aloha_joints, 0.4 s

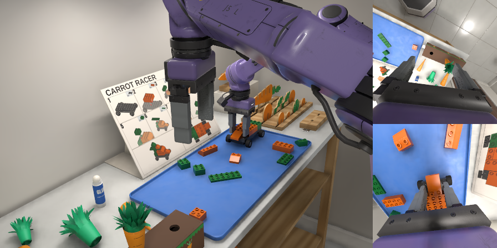R joints 126 42 38 99 -44 -74 162, 523 -264 59, 0 0 -100, 97 -23 0, 42. L joints 156 54 48 99 -10 -126 79, 444 301 329, 0 0 -100, 0 100 0, 94. Torso joints 657. Camera 217 820 574, 39 -83 -40, -91 -41 -5
[2.728, 0.941, 0.837, 1.733, -0.167, -2.198, 1.385, 1.00, 2.208, 0.740, 0.655, 1.720, -0.776, -1.292, 2.822, 0.45, 0.657]

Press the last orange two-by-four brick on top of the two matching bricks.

[2.728, 0.942, 0.837, 1.734, -0.168, -2.197, 1.385, 1.00, 2.230, 0.741, 0.655, 1.722, -0.752, -1.316, 2.825, 0.46, 0.658]
